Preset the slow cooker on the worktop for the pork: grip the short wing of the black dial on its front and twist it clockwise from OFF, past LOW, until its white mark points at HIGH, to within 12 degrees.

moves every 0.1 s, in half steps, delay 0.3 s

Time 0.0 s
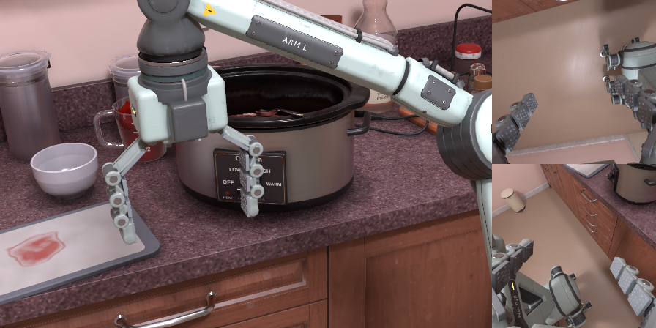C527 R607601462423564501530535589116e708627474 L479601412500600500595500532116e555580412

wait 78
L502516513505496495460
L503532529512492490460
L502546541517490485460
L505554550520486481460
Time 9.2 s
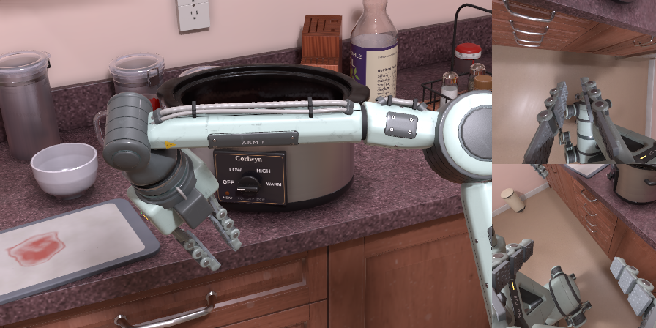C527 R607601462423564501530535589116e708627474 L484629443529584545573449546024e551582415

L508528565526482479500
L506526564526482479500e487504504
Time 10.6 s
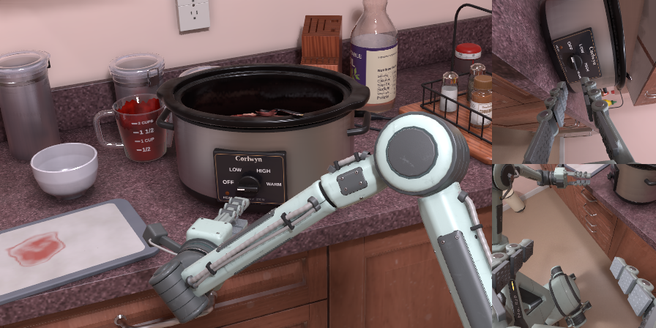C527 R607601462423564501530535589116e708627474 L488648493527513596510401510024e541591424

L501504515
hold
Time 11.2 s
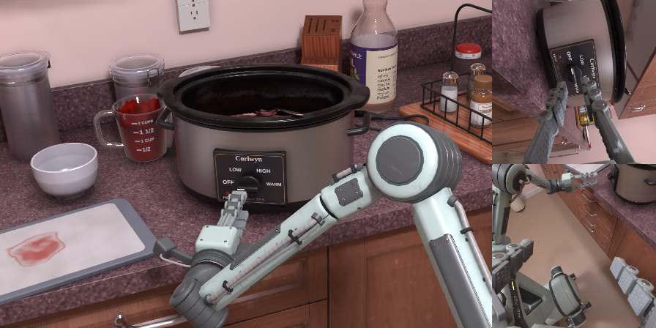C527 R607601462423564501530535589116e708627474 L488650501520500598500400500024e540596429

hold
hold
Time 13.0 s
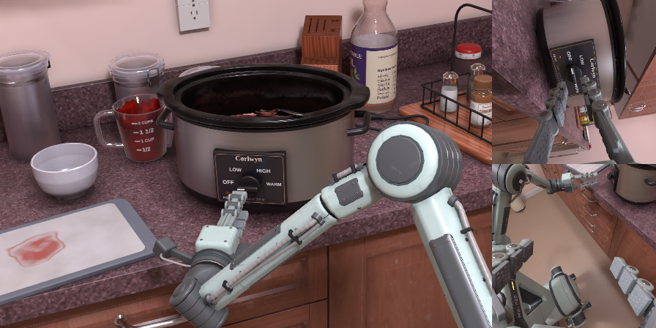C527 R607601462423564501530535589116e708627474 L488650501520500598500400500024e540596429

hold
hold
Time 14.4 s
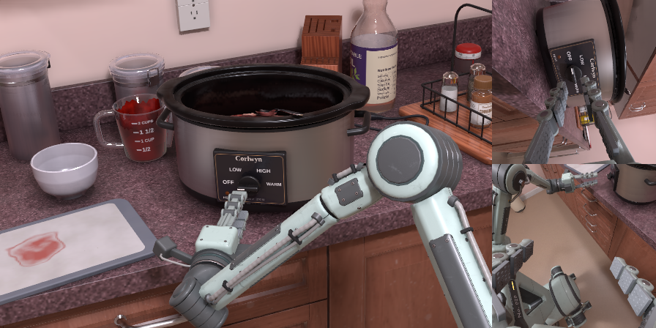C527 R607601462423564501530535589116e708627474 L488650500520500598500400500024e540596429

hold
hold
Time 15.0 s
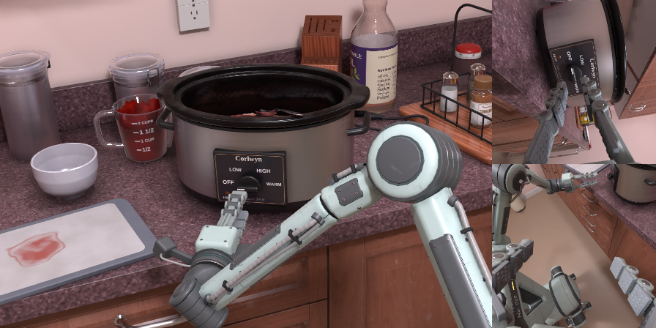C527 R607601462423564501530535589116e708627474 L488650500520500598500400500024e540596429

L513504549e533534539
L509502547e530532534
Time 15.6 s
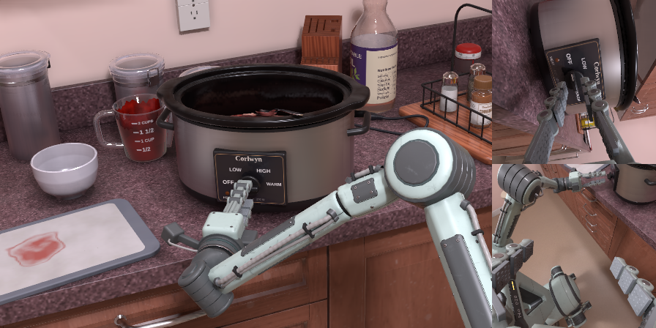C527 R607601462423564501530535589116e708627474 L490651511520500598500400500024e546602436

hold
hold
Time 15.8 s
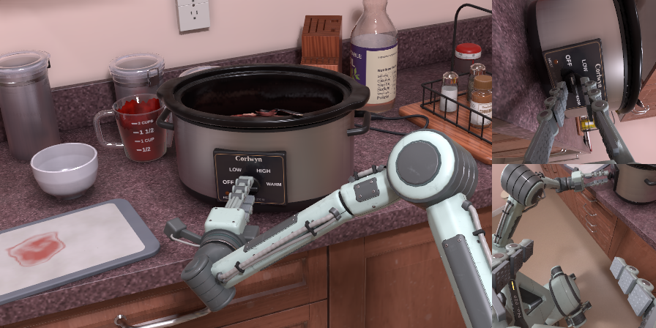C527 R607601462423564501530535589116e708627474 L491651514520500598500400500024e547603437

hold
hold
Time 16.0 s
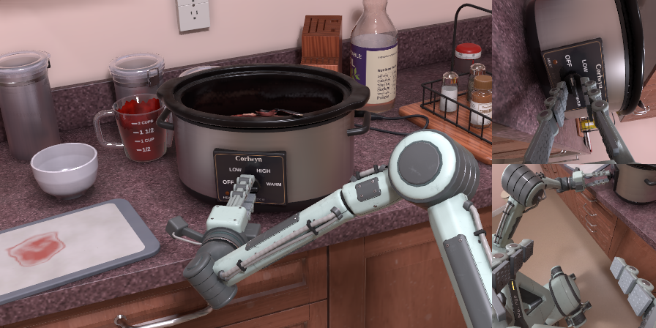C527 R607601462423564501530535589116e708627474 L491651515520500598500400500024e548603438

hold
hold
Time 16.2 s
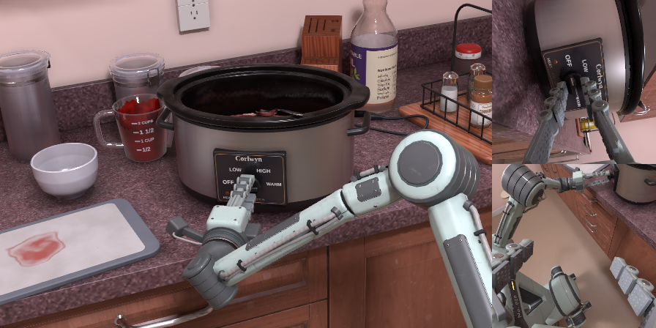C527 R607601462423564501530535589116e708627474 L491651515520500598500400500024e548603438

L500500500500500500476
hold
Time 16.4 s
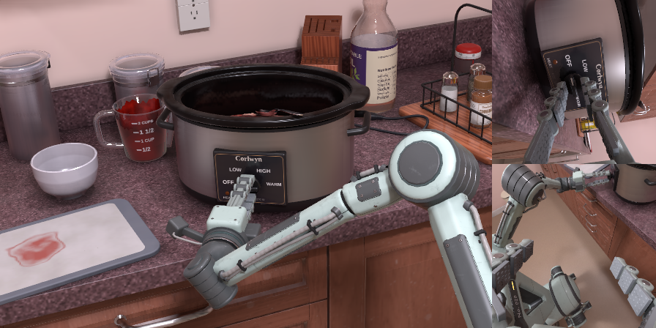C527 R607601462423564501530535589116e708627474 L491651515520500598500400500024e548603438

hold
hold
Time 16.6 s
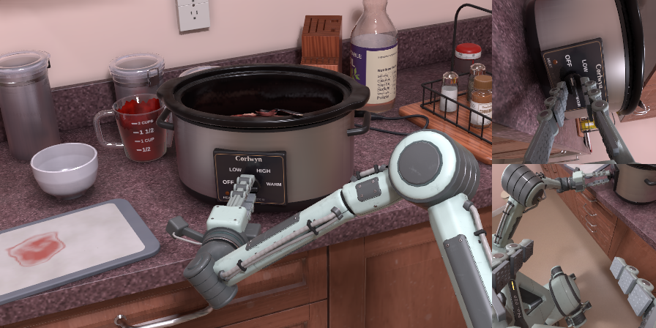C527 R607601462423564501530535589116e708627474 L491651515520500598500400500024e548603438

hold
hold
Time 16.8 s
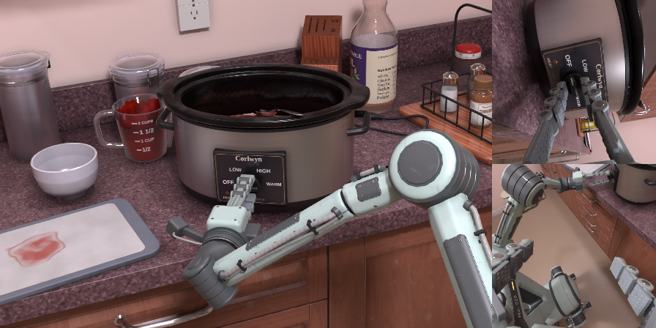C527 R607601462423564501530535589116e708627474 L491651515520500598500400500024e548603438

hold
hold
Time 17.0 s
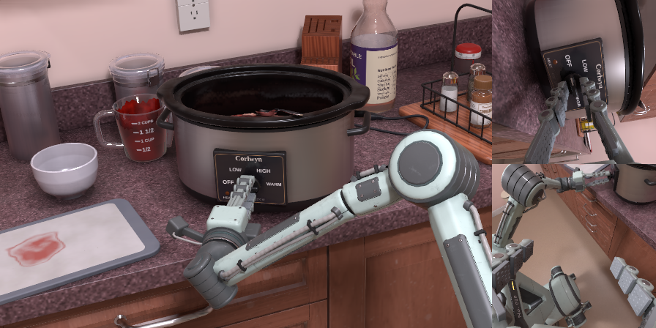C527 R607601462423564501530535589116e708627474 L491651515520500598500400500017e548603438

hold
L500500500503500515500
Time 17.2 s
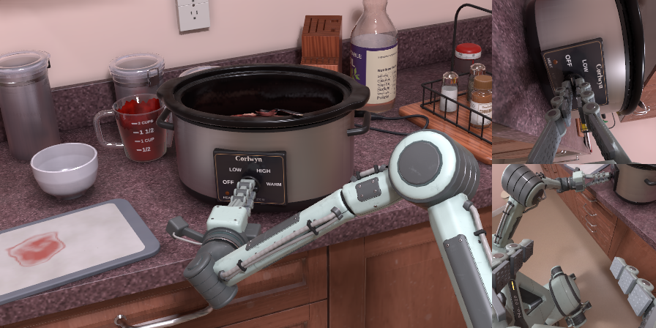C527 R607601462423564501530535589116e708627474 L491651515520500598500400500008e548603438

L500500500507500536500
L498500500512500557500
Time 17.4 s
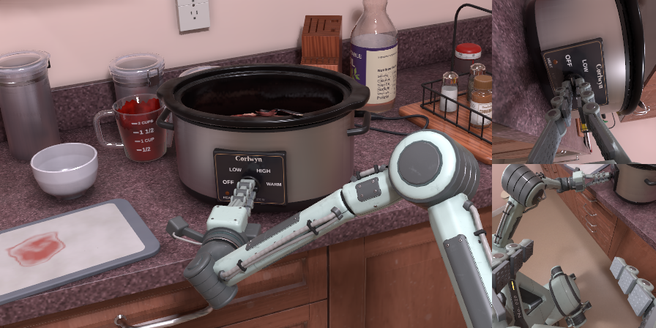C527 R607601462423564501530535589116e708627474 L491651515520500598500400500008e548603438

L498500500516500574500e522530525
L498500500518500587500
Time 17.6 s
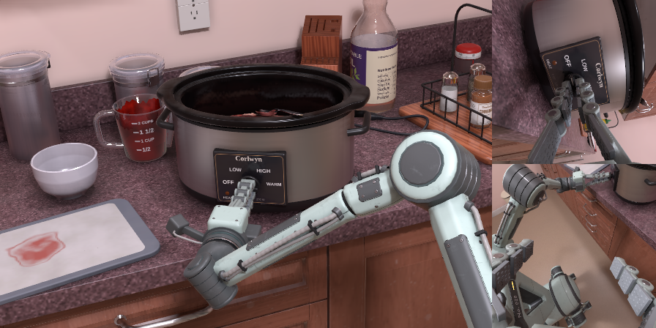C527 R607601462423564501530535589116e708627474 L491651515520500598508400499008e548604438

L498500500519500593500e525538527
L498500500519500595500
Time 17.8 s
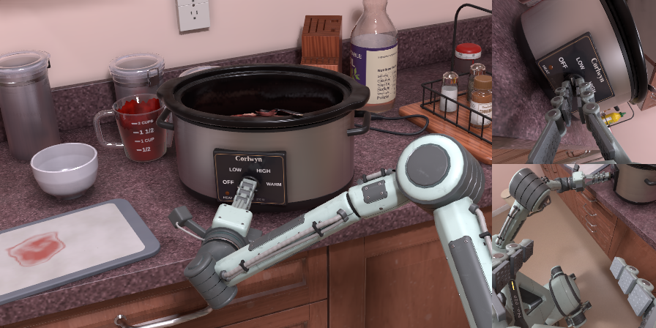C527 R607601462423564501530535589116e708627474 L491651515520500598532406494008e550607440

L498500500519500595500e524544525
L500500500519500595500e515530515
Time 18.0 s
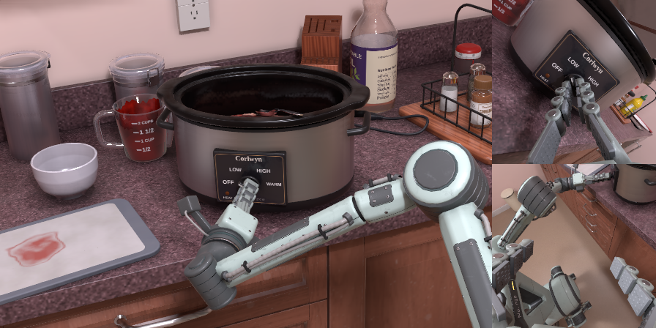C527 R607601462423564501530535589116e708627474 L491651515520500598562423487008e553611444

L500500500520498597500e509512506
L500500500519500593500e504506503
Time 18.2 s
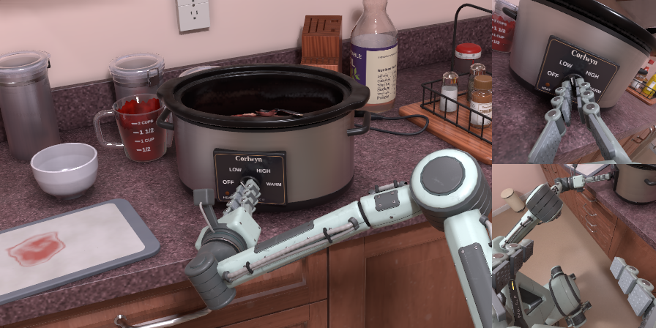C527 R607601462423564501530535589116e708626474 L491651515520500598585451483008e556615446

L500500500517500585500e502500500
L500500500514500568500e502502500
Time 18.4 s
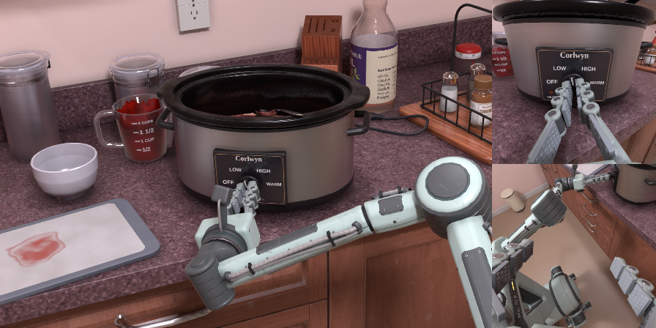C527 R607601462423564501530535589116e708627474 L491651515520500598597486480008e557619448

L500500500511500551500
L500500500507500530500
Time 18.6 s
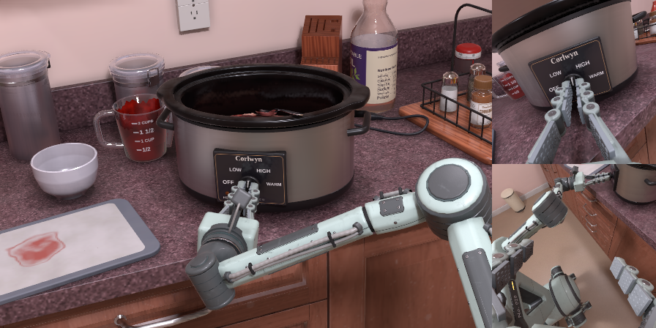C527 R607601462423564501530535589116e708627474 L491651515520500598596521480008e558620449

hold
hold
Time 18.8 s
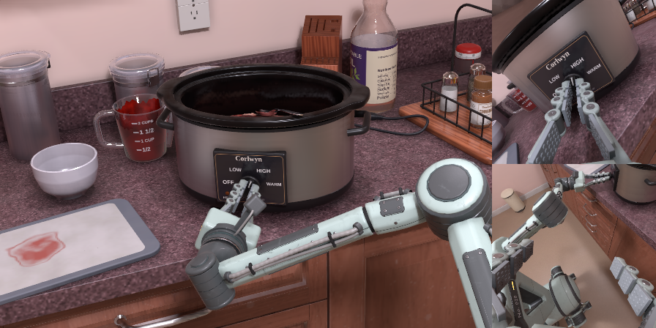C527 R607601462423564501530535589116e708627474 L491651515520500598588544482008e558620449

L500500500500500500539
hold
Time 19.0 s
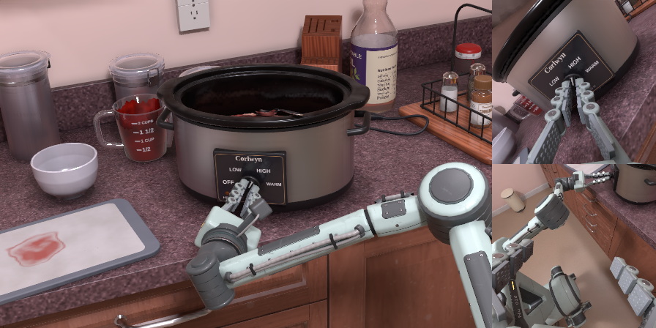C527 R607601462423564501530535589116e708627474 L491651515520500598584552483008e559622450

hold
hold
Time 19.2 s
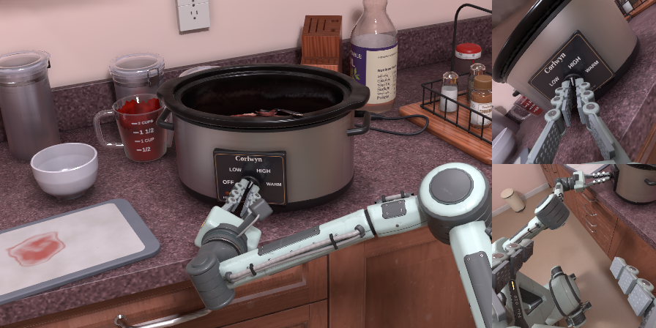C527 R607601462423564501530535589116e708627474 L491651515520500598584551483008e559622450

hold
hold
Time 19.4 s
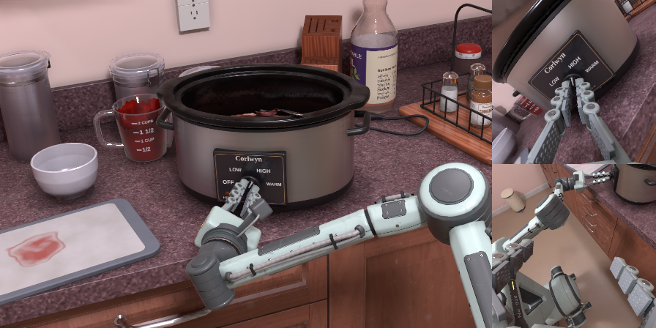C527 R607601462423564501530535589116e708627474 L491651515520500598584552483011e559622450

hold
hold
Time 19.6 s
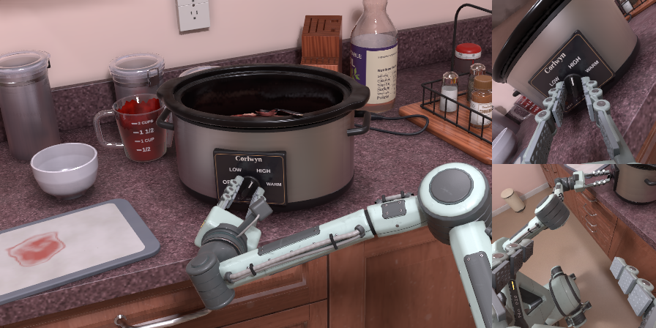C527 R607601462423564501530535589116e708627474 L491651515520500598584552483034e559622450

hold
L498500489
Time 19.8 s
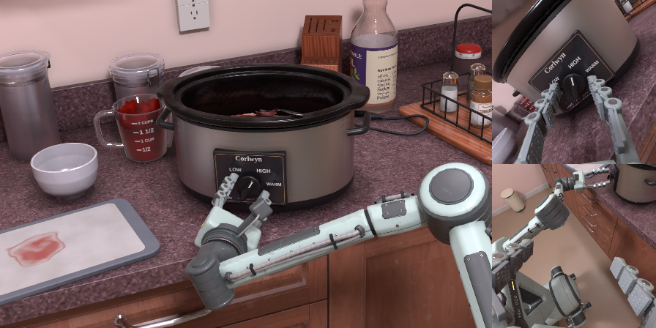C527 R607601462423564501530535589116e708627474 L491651515520500598584552483047e559622450

L495500475
L489498451e487488495
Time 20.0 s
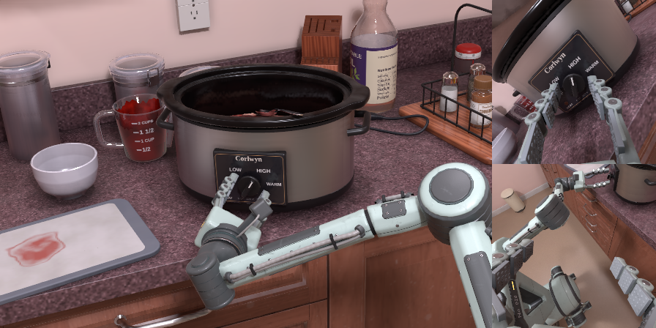C527 R607601462423564501530535589116e708627474 L491651515520500598584552483047e559622450

L487498430e479484492
L483500417e472482489
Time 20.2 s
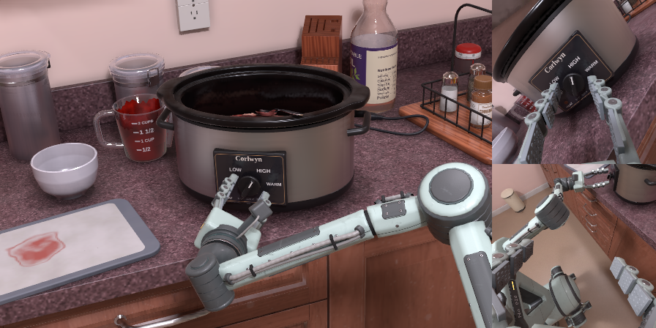C527 R607601462423564501530535589116e708627474 L491651513520500598584552483047e559622450

L482502415e461470480
L485500428e463472483
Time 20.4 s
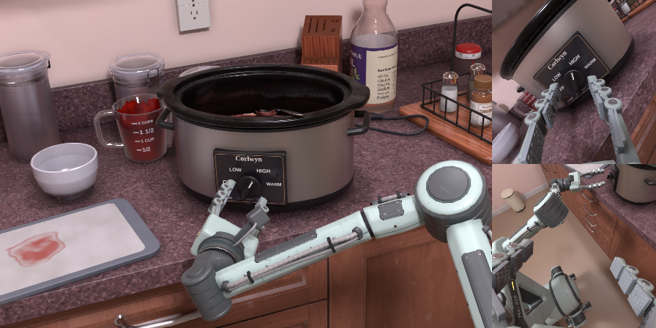C527 R607601462423564501530535589116e708627474 L489650507520500598584552483047e558621449

L490498447e470478484
L495500471e480486488
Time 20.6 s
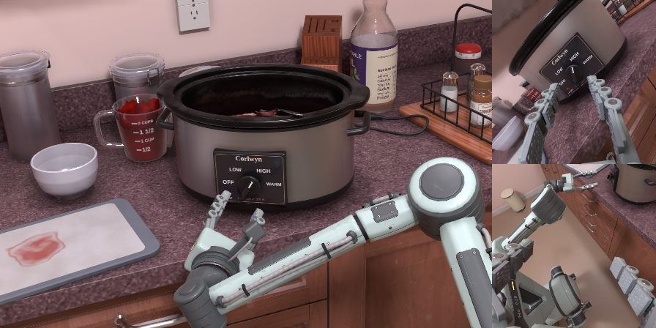C527 R607601462423564501530535589116e708627474 L488651498519500598584552483047e555619448

L498502487
L500500498
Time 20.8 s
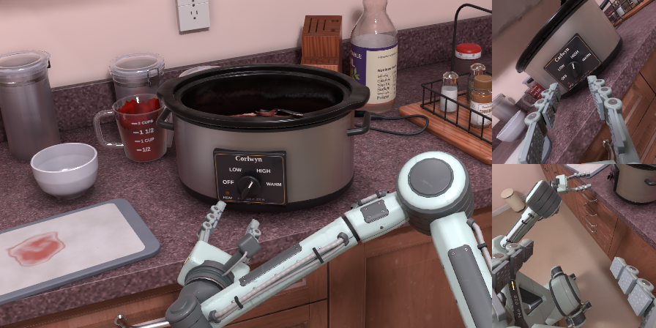C527 R607601462423564501530535589116e708627474 L486651490519500598584552484047e551616446

hold
hold
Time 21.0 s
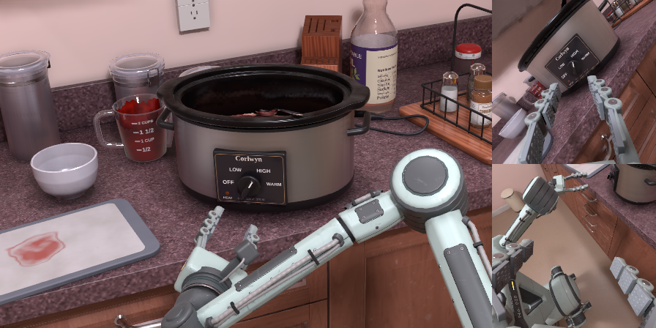C527 R607601462423564501530535589116e708627474 L486651488520500598584551483047e549614445

hold
hold
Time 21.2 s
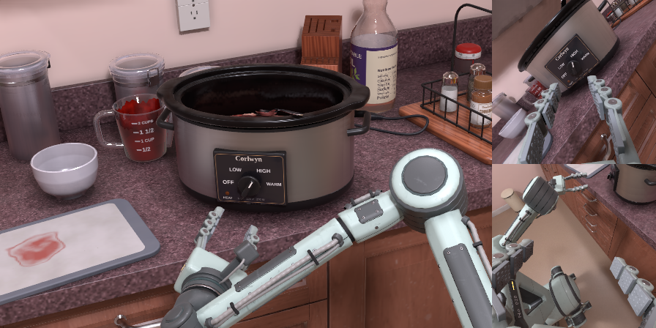C527 R607601462423564501530535589116e708627474 L486651488520500598584552483047e548614445

hold
hold
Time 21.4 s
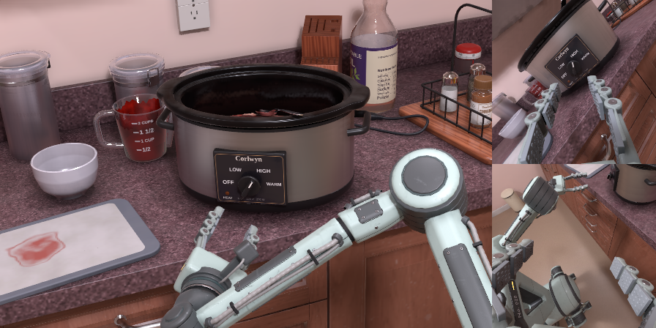C527 R607601462423564501530535589116e708627474 L486651488520500598584552483047e548614445

hold
hold
